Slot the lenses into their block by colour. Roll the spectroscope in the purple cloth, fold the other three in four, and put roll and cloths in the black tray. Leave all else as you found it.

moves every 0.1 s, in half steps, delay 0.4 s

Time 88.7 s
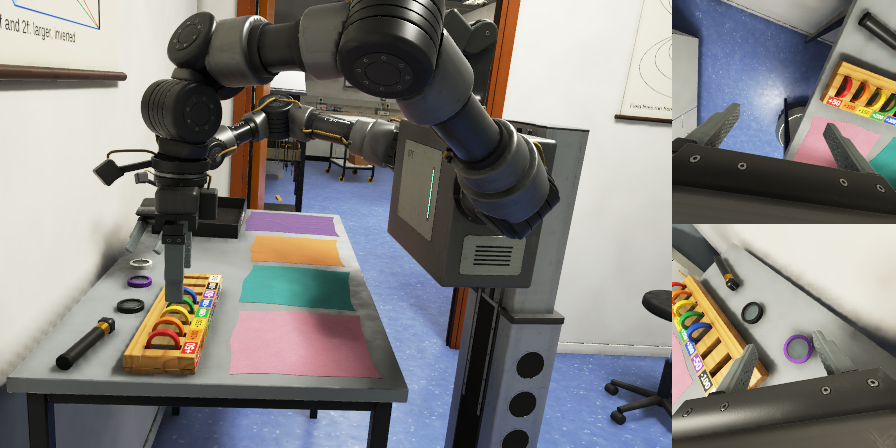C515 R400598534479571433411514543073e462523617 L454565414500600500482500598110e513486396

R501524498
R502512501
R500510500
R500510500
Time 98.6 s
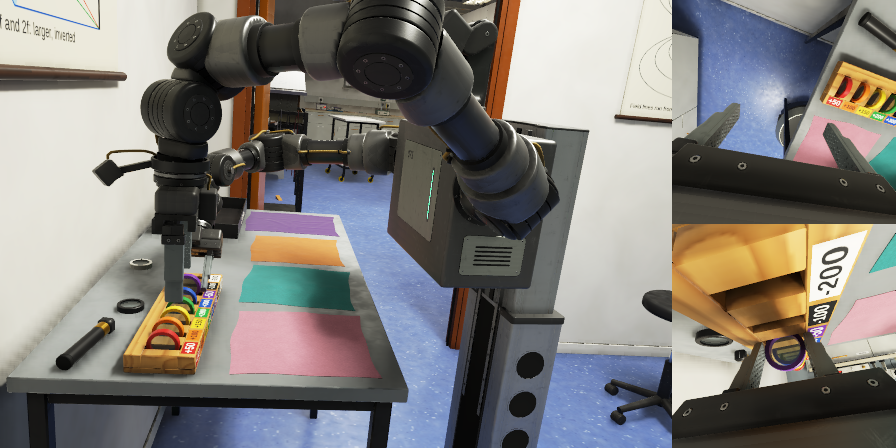C515 R433605506506571430600500508051e459545610 L454565414500600500482500598110e513486397

hold
hold
hold
hold
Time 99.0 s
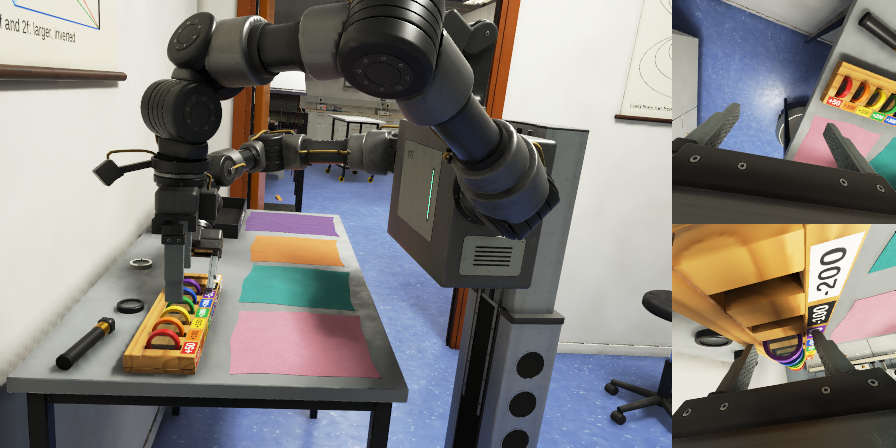C515 R434605506506571430600500508073e459545610 L454565414500600500482500598110e513486397

hold
hold
hold
hold
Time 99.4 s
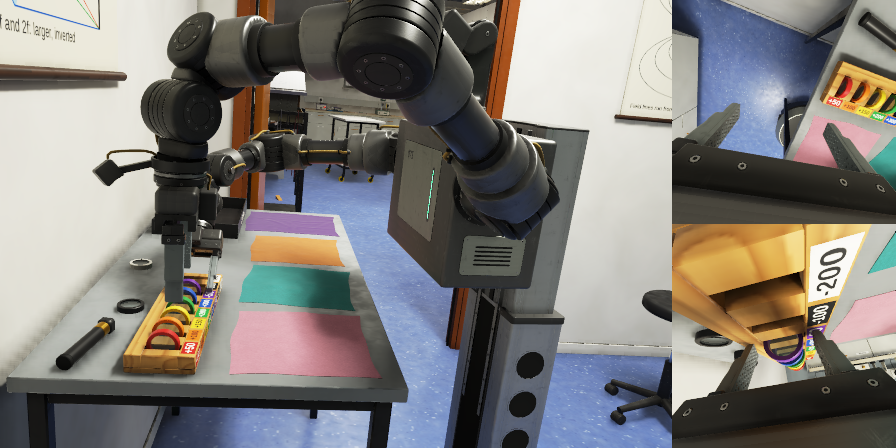C515 R434605506506571430600500508073e459545610 L454565414500600500482500598110e513486397

hold
hold
hold
R500484504
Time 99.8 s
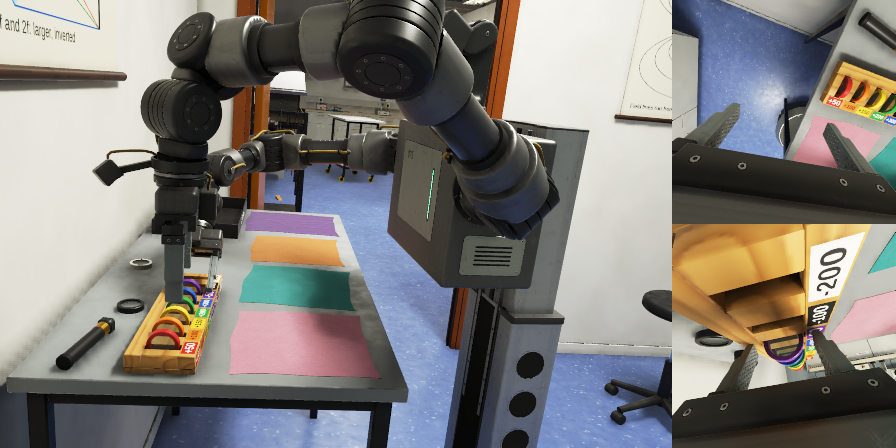C515 R434605506506571430600500508073e459545610 L454565414500600500482500598110e513486397

R500466511499498502500
R497450518499492506500
R495444522501488509500
R492448518498484514500
R491456516497480518500
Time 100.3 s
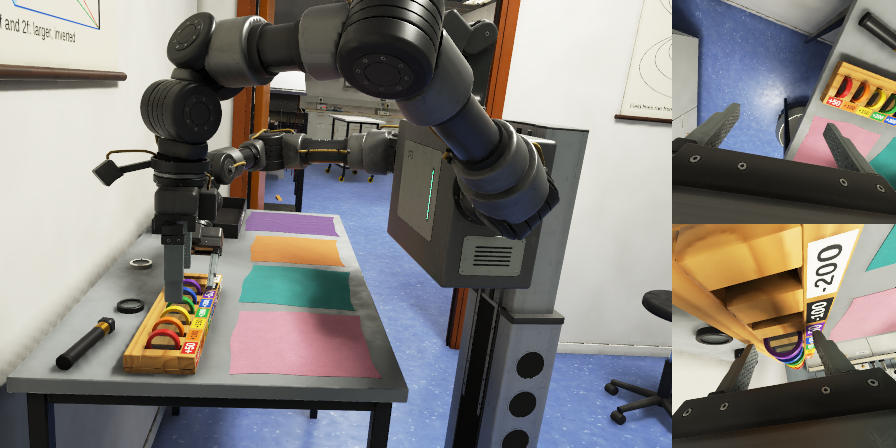C515 R434603507506571430600500509073e459545610 L454565414500600500482500598110e513486397

R490470509498476521500
R488482502499474523500
R488492497496474524500
R488496497496474524500
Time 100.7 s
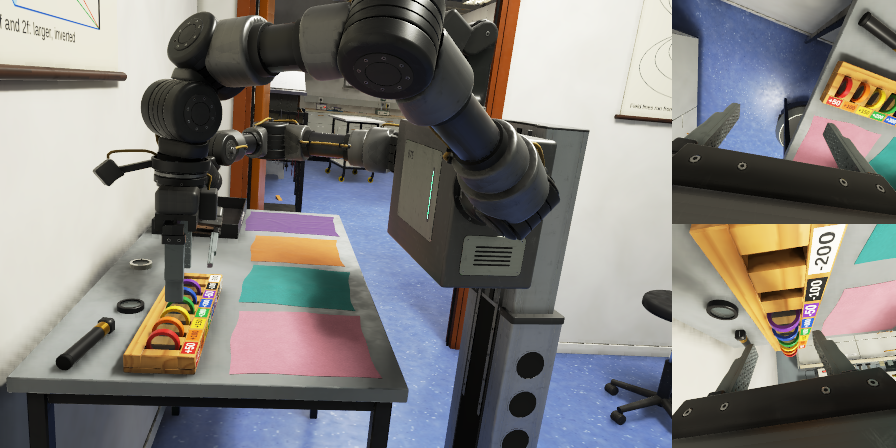C515 R432592511506571429598509518073e460538614 L454565414500600500482500598110e513486397

R488496497496474524500
R489496495498474525500
R491498496498476525500
R489498495496476524500
